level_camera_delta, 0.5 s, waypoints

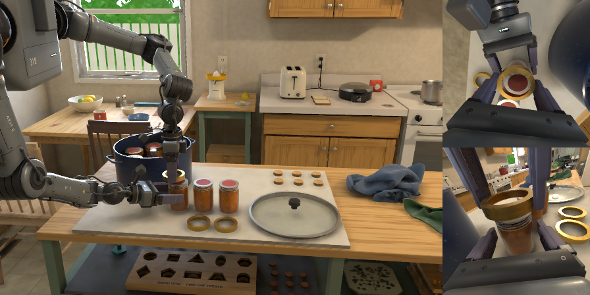R -157 594 1184, 89 20 41, 42 0 -91, 84. L -159 524 1183, 0 100 0, -3 0 100, 73. Base. Camera 665, 0 34 94, 100 0 0

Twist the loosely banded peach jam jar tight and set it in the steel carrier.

R514503506500500500473 L500500500500500500490 B500500500
